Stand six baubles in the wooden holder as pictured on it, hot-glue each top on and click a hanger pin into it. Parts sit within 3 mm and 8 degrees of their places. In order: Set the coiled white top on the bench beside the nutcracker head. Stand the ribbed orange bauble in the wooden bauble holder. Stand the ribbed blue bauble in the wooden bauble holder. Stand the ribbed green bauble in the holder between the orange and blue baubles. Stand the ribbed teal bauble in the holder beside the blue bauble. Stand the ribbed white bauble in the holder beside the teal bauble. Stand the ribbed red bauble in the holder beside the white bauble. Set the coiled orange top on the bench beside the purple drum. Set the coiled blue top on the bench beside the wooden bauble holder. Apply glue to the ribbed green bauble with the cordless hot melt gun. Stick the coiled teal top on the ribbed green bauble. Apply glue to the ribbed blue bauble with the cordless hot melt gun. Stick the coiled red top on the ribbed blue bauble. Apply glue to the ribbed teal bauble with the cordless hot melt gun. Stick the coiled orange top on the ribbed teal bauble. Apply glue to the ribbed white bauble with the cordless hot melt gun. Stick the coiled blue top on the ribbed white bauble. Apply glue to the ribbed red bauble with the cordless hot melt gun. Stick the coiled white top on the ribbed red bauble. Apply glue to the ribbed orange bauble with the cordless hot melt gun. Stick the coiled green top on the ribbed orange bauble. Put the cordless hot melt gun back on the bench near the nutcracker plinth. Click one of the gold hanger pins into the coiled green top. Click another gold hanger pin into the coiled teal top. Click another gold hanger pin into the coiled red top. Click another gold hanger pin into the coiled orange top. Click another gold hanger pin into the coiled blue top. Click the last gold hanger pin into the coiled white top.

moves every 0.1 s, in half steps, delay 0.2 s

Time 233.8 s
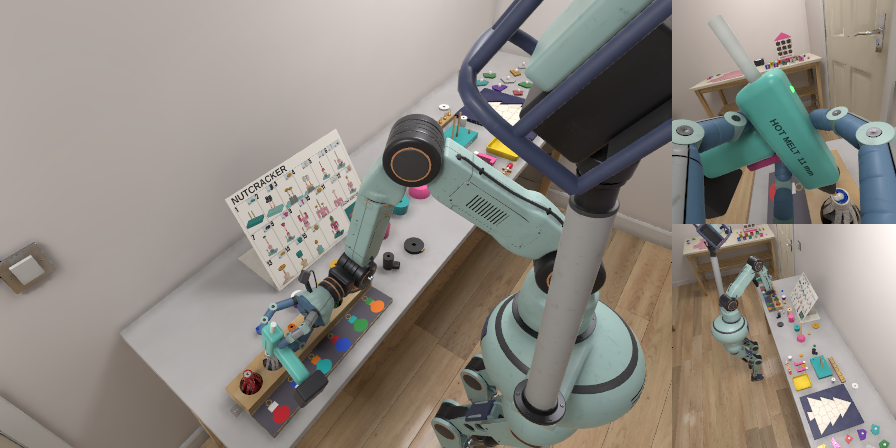C545 R459695364432503427447567552053t500465645i529518646m470516645e530611407

R498470501501500502500t501506498i491490496m504499499
R489452505508500507500t501505499i491492497m503498499
R461452516520500517500t500504499i492493497m502497499
R428464526530498523500t500504499i492494497
R411480532534498527500t500503500i493495498m503496500
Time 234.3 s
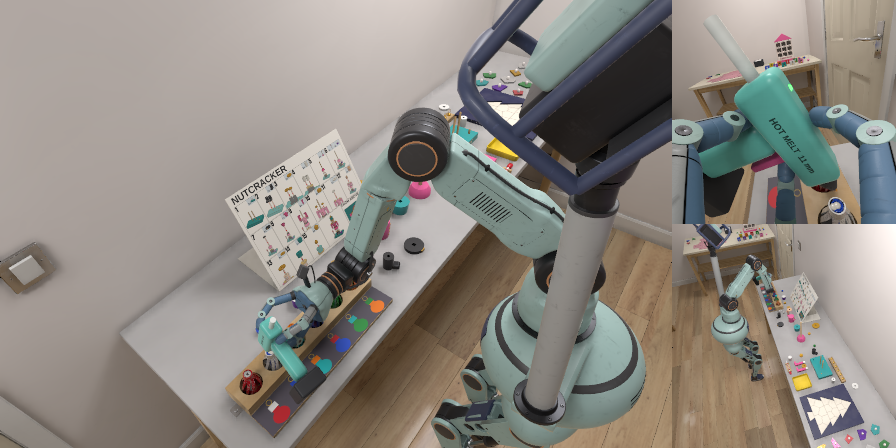C545 R458691364432503427446565553056t500463645i531517647m469521646e533607407

R405490535535500529500
R401496535538500530500m503496499
R403500534538500530500
R403502534536502531500
R404506536536502531500t500504499i494496498
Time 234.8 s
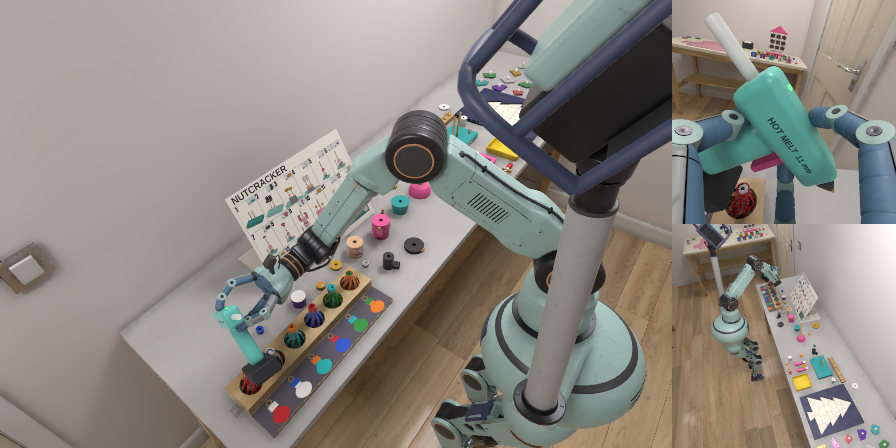C545 R437684371432508428433533567059t500462646i530516646m466521646e531610408

R405514535538500530500
R411524532538500530500
R428546526536502531500
R448568517536502531500
R475576508532502527500
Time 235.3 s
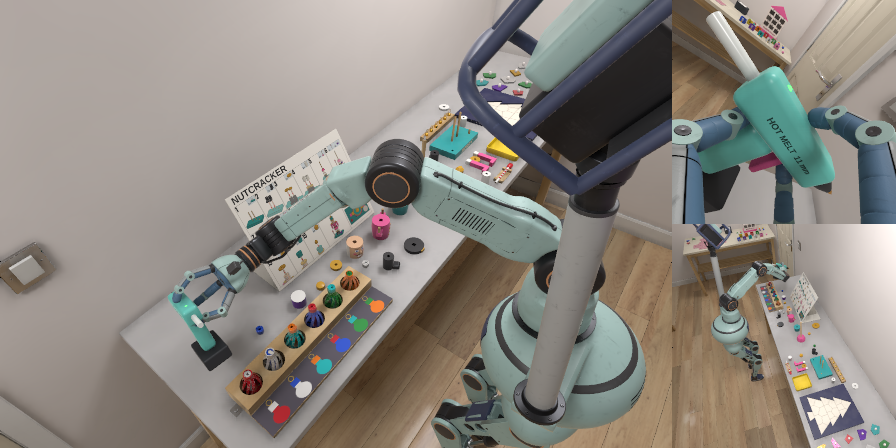C545 R409687381429513431429483569059t500461646i529516646m465520646e521627409

R494572501524502521500
R502556499514500511500
R502538499i496496499m505499500
R500520500
R500508500500502500500
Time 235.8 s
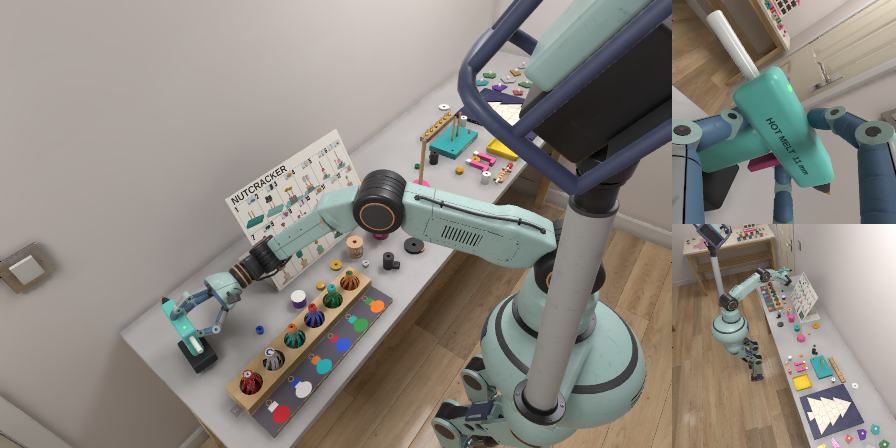C545 R402705384426515434437452560059t500460646i528516646m464519646e516644410

hold
hold
R500502500t500503499i496498499m503497499
R500500500t500501500i499499500m501499500
Rt500499500i501500500m499501500
R501500502t500497500i503502500m497502500
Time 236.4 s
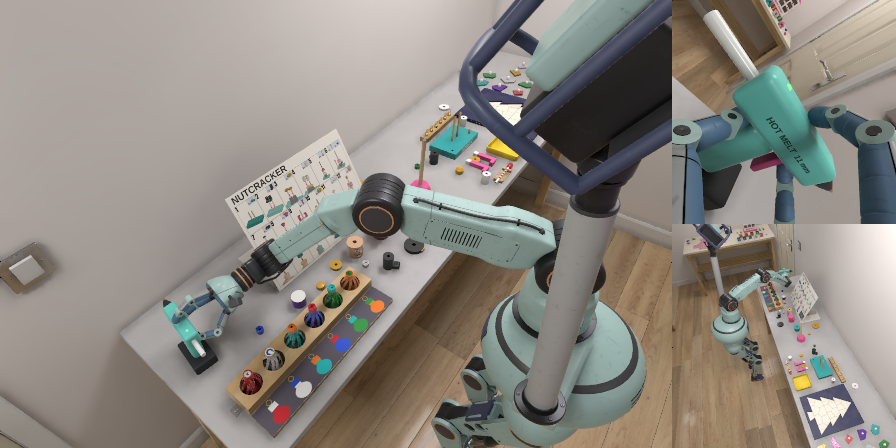C545 R402707384426515435437451561061t500460646i530516646m465521647e516645410

R503500501t500495500i504503500m495502500
R503500501t500486500i516510500m487506500
Rt500490500i513509500m491504500
Rm495502500
hold
hold
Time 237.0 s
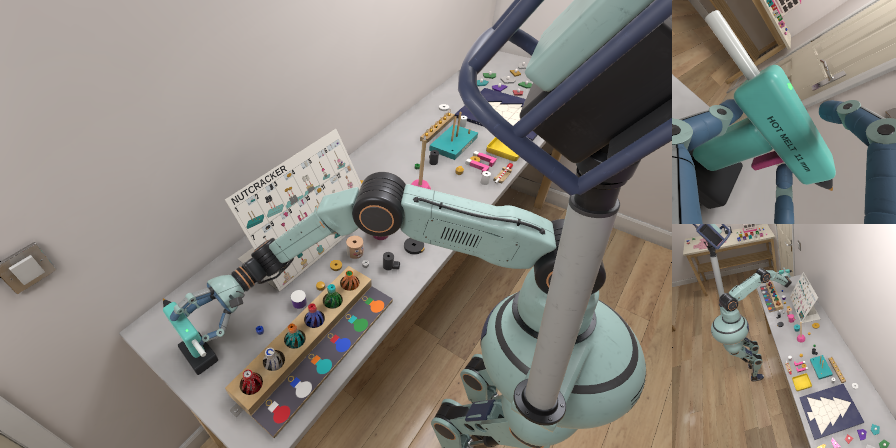C545 R402707384426515435437451561085t500448647i542523647m455526647e516645410

R520504517
R540508534
R547506543
R541502537
R525500523
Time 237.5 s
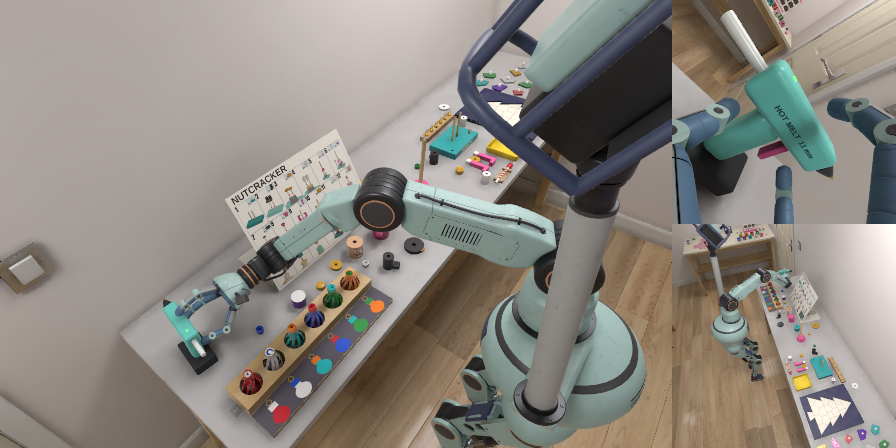C545 R406708387425515435437451561089t500447646i545526647m454526647e517642412

hold
hold
hold
R507504501510498493500t500506500i495497500m505497500
R515508503518498482500t500512500i489494500m510494500
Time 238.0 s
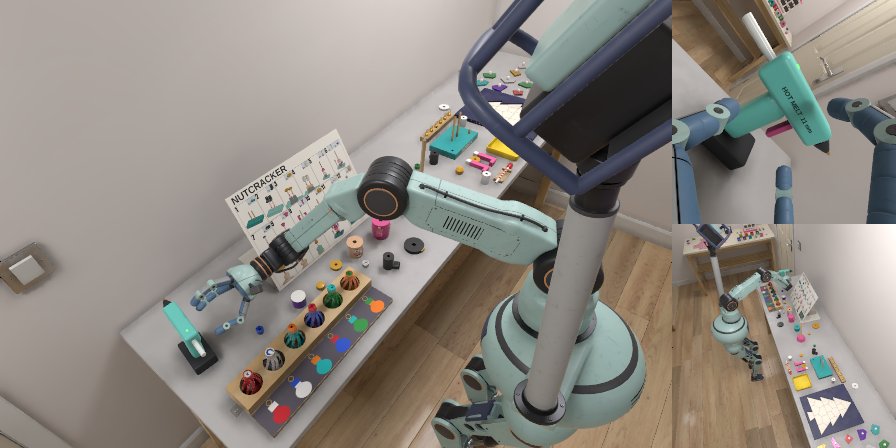C545 R412709393426515435437451561089t500447646i545526646m454526647e519639416

R522510504525496474500t500512500m510494500
R527516504531496468500t500512500i489494500m511494500
R527518504534496465500t500512500i490494500m511494500
R529518503534496465500t500512500i490494500m511494500
R529518503535496464500t500512500i490494500m511494500
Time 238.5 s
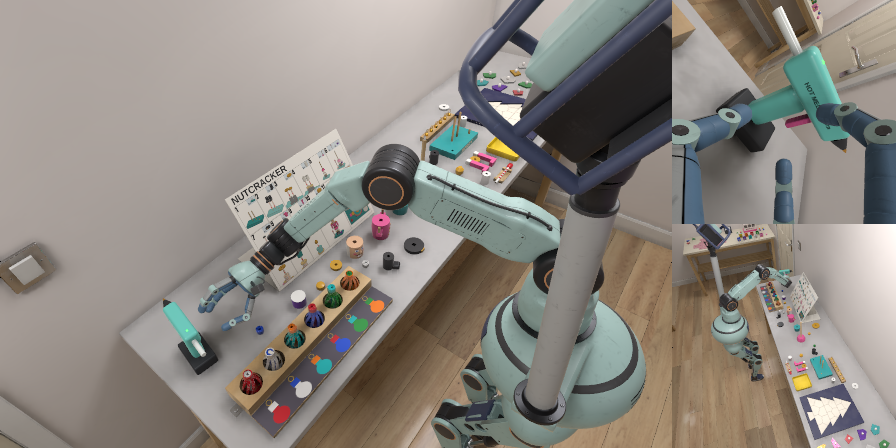C545 R416712394432538438428453551065t500460647i535520647m465520647e522630415

R527518504535496464500t500502499i497498499m503498499
R527516504535496464500t500505498i492496497m508496497
R529518503535496464500t500501500i499500500m502499500
R529518503535494464500t500505500i495497499m505497499
R527522504535496464500t500505499i495497499m505497498
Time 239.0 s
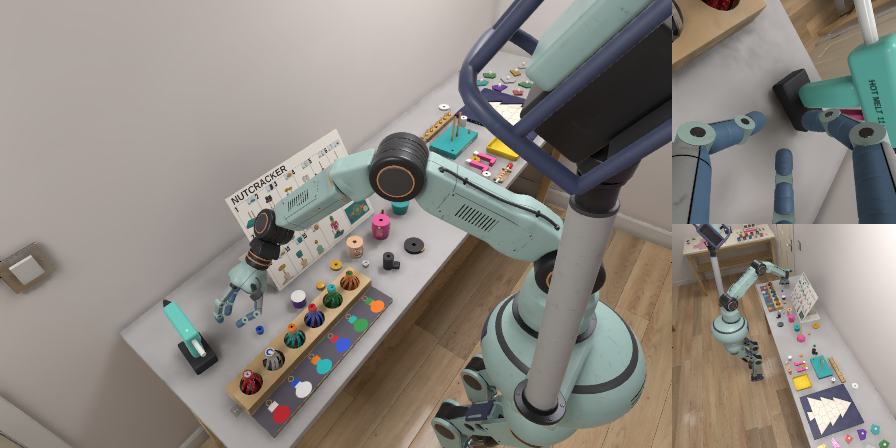C545 R424718395452575454413465535038t500473646i523513646m477513646e524621409

R526522502535496464500t500501501i499499501m500500501
R528522502535496464500t500501500i499500500m501499500
R526520502533496468500t500497501i503502502m497502502
R524518503529498469500t500499501i501501501m499501501
R519514502523498475500
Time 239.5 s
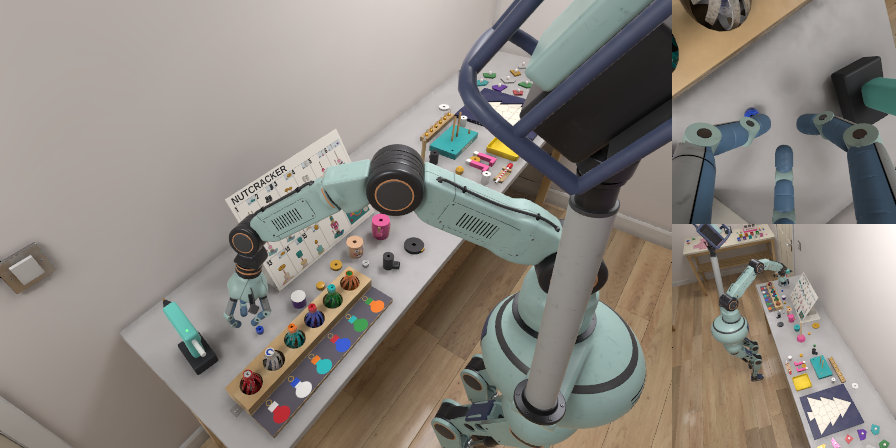C545 R432724397481596481404485523029t500477646i519511646m481511646e521623400

R512512501516498483500
R507506501509498491500
hold
hold
hold
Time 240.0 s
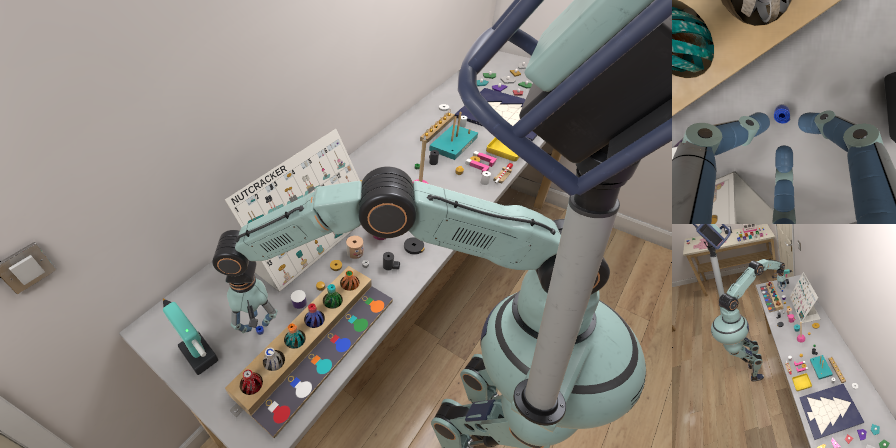C545 R437727398500600499402500519032t500476647i520512647m480512647e517630395

R500526500
R502550499
R500550500
R500536500
R500520500
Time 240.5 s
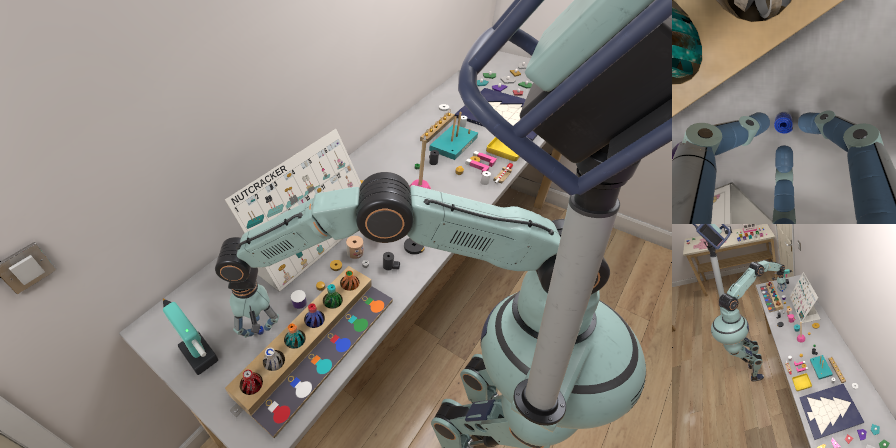C545 R437734398500600500402500519032t500476647i520512647m480512647e516633395

hold
hold
hold
Rt500506500i496497500m504497500
hold
Rt500506500i496497500m505497500
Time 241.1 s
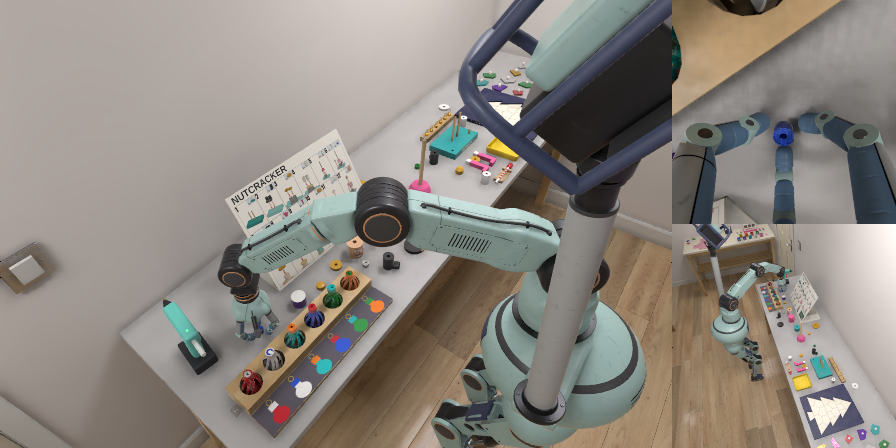C545 R437737398500600500402500519031t500476647i520512647m480512647e515636395

Rt500506500i495497500m505497500
Rt500506500i495498500m505497500
Ri495497500m503499500
Rt500503498i497498498m504498498
hold
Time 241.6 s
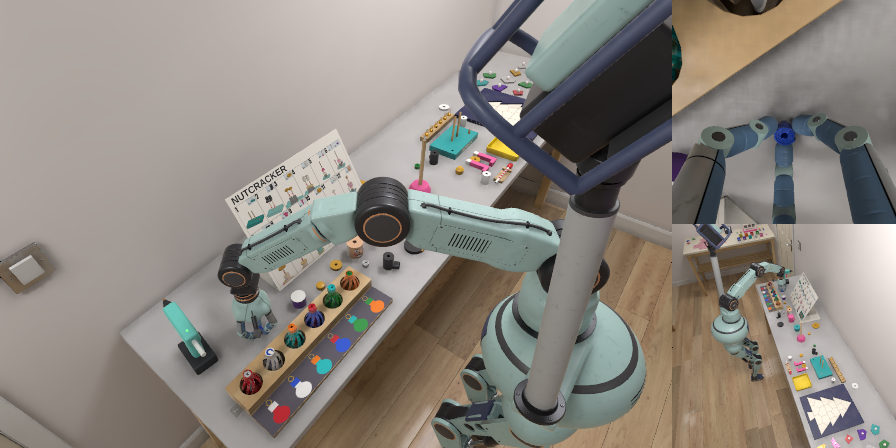C545 R437737398500600500402500519018t500485648i515509648m485509648e515636395

hold
Rm503498498
hold
hold
R501474497500502500500
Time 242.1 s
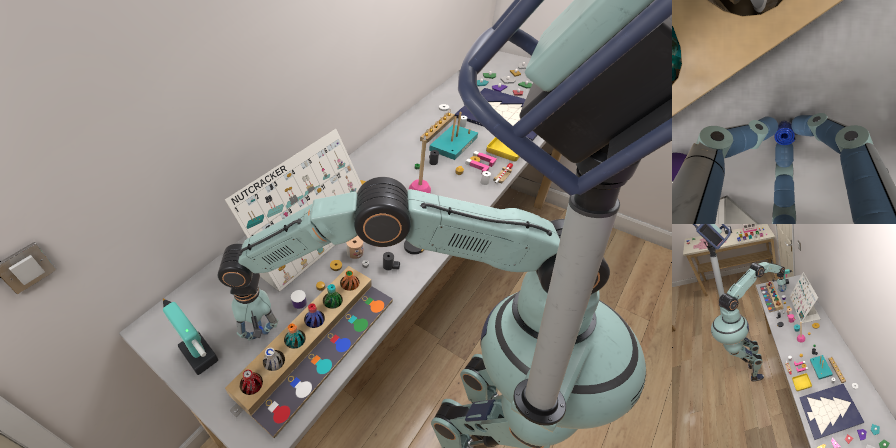C545 R437737398500600500402500519017t500485647i515508647m486509647e515636395

R504446491500504500500
R514432470500508500500
R524430450500512500500
R532428430500512500500
R538436425500512500500
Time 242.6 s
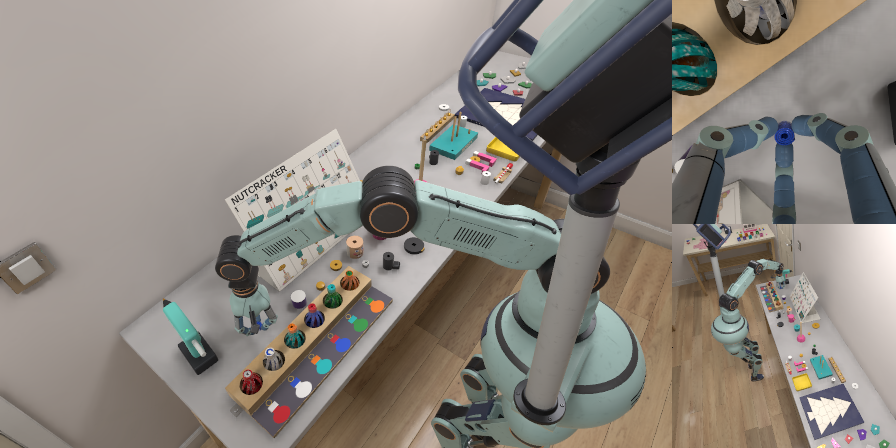C545 R439726394500600500403500524017t500485647i515508647m486509647e518629393

R536444425499514498500
R531454437499512498500
R523466452499508498500
R516476465500506500500
R509488482
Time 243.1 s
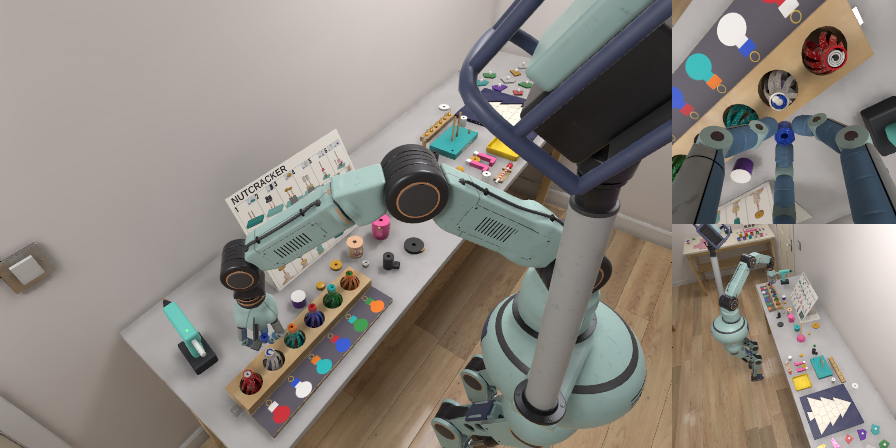C545 R448712377499600500406499534017t500485647i515508647m486509647e527612385

R502494495499500498500
hold
hold
R501522497i496499499m502497499
R503542496
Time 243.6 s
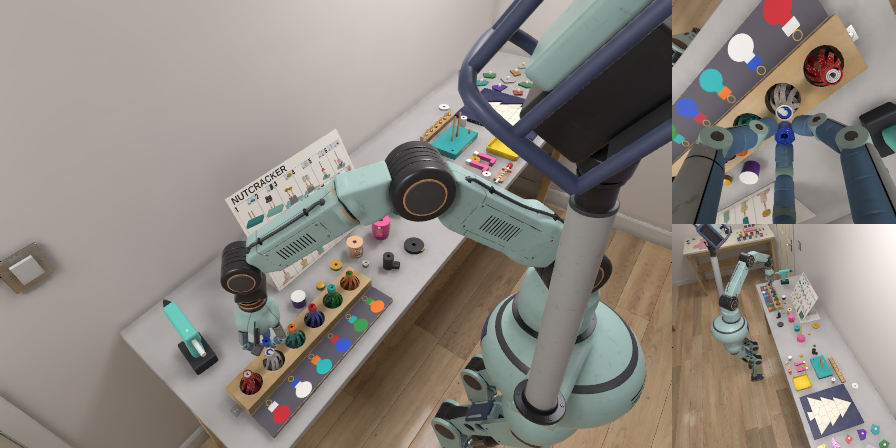C545 R450708372500600500407500536017t500485647i515508647m486509647e528609383

R503542496
R502530499
R500516500
hold
Rm503499498
